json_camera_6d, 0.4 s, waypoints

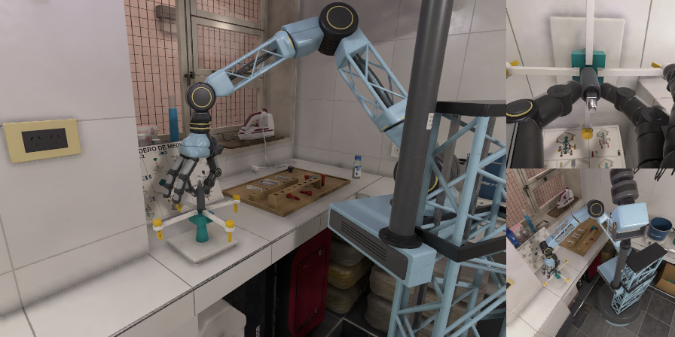R -165 63 908, -4 97 23, -74 13 -66, 19, tips 0 -22 175, 30 95 176, 0 20 178, -30 95 176. Base. Camera 503, 1 -96 -27
{"arm": {"position": [-0.165, 0.063, 0.908], "rotation": [0.671, 0.199, -0.714, -0.740, 0.130, -0.660], "gripper": 0.019, "thumb": [0.000, -0.022, 0.175], "index": [0.030, 0.095, 0.176], "middle": [0.000, 0.020, 0.178], "ring": [-0.030, 0.095, 0.176]}, "base": [0.000, 0.000, 0.000]}

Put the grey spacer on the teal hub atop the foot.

{"arm": {"position": [-0.164, 0.077, 0.912], "rotation": [0.671, 0.200, -0.714, -0.740, 0.129, -0.660], "gripper": 0.004, "thumb": [0.000, -0.009, 0.170], "index": [0.030, 0.095, 0.176], "middle": [0.000, -0.001, 0.170], "ring": [-0.030, 0.095, 0.176]}, "base": [0.000, 0.000, 0.000]}
